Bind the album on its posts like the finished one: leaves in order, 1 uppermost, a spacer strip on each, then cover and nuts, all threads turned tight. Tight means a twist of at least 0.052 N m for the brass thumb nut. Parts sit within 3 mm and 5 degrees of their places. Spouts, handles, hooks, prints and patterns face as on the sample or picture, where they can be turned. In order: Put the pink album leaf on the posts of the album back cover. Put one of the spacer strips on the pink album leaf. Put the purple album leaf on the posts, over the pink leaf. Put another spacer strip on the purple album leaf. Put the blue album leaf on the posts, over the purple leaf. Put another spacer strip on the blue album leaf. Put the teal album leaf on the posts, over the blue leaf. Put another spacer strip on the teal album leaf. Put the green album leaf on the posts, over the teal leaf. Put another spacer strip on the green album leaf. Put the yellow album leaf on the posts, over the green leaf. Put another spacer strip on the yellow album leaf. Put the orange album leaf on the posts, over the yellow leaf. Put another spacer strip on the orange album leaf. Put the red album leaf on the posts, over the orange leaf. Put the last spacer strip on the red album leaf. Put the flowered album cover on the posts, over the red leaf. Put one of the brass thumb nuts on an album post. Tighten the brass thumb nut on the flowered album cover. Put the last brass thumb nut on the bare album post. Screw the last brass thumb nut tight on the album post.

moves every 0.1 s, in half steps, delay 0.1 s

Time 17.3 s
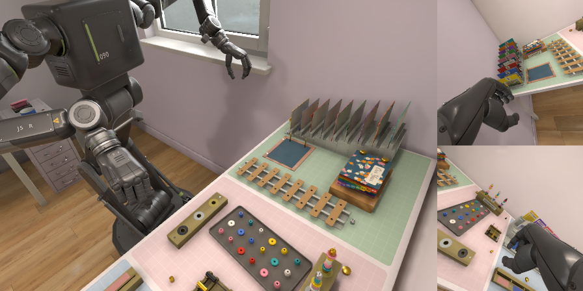C537 R450609345507598482573483433009t515530625i515564626m506544575r490540566l478539559e354562345 L517602507509599487407513533031t515476624i521430625m504431625r488430622l472428609e470516584

L485528492493494496500
L461520432491510502500
L450516405491518504500e477686517
L450514403491520504500e474696496
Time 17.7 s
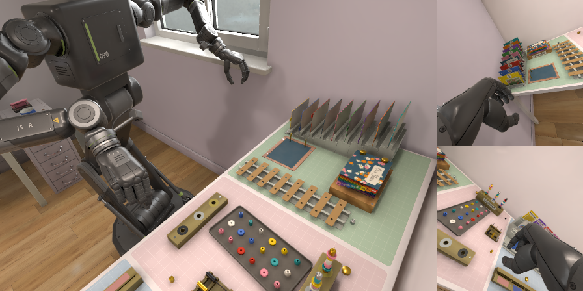C537 R450609345507598482573483433009t515530625i515564626m506544575r490540566l478539559e353561345 L514608503511597481406517530031t515476624i521430625m504431625r488430622l472428609e466532590

L449514398490522506500e490670466
L449514398490522506500
L450514396490522506500
L451514399489520503500
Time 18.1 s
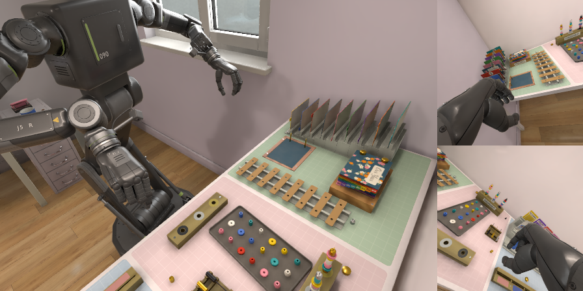C537 R450609345507598482573483433009t515530625i515564626m506544575r490540566l478539559e354561345 L504611483505596473411516542031t515476624i521430625m504431625r488430622l472428609e463566585

L451514399489520503500
L452514403490520506500
L453512410490520506500
L459512419491518504500
